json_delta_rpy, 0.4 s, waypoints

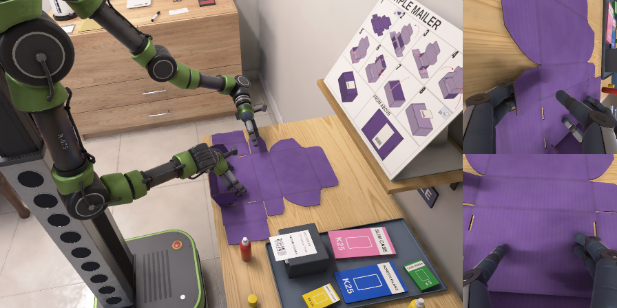R 450 -31 21, 51 -1 -86, 7 -100 5, 108, tips 0 -63 145, 12 62 146, -12 63 146. L 563 122 38, 13 -62 -77, -22 -78 59, 50, tips 0 34 145, 12 -34 146, -12 -33 146. Base. Camera 328 -877 945, 10 72 -68, 98 -20 -8

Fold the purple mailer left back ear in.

{"right": {"position": {"x": -1.0, "y": -1.7, "z": -9.2}, "rotation": {"roll": -1.7, "pitch": 0.4, "yaw": 0.0}, "grip": 0.85, "thumb": {"thumb_x": 0.0, "thumb_y": -0.5, "thumb_z": 0.8}, "index": {"index_x": 0.0, "index_y": -0.1, "index_z": 0.5}, "middle": {"middle_x": 0.0, "middle_y": -1.4, "middle_z": 1.0}}, "left": {"position": {"x": -1.8, "y": -7.4, "z": 15.0}, "rotation": {"roll": 4.5, "pitch": 0.1, "yaw": 3.0}, "grip": 0.29, "thumb": {"thumb_x": 0.0, "thumb_y": -9.7, "thumb_z": -2.0}, "index": {"index_x": 0.0, "index_y": 7.5, "index_z": -1.3}, "middle": {"middle_x": 0.0, "middle_y": 7.1, "middle_z": -1.5}}, "base": {"forward": 0.1, "left": 0.0, "turn_left": 0.0}}
